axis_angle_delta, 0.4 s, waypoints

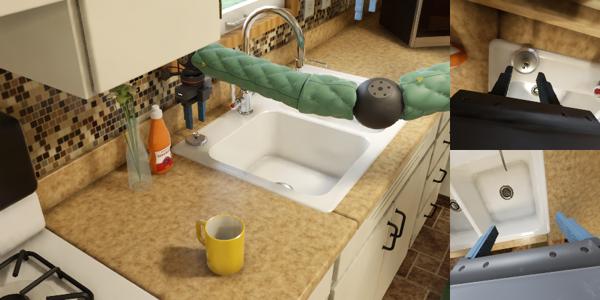R 739 32 1155, 0 0 -100, 0 -100 0, 110. L 971 663 950, 0 0 -100, 0 -100 0, 46. Camera 184 1566 1582, 51 -68 -52, -81 -59 -2

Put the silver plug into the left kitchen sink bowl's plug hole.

right position: 0.1 0.0 -0.1; rotation: -0.12 0.99 -0.04 0.1
left position: 0.5 0.1 -4.1; gripper: 4.2
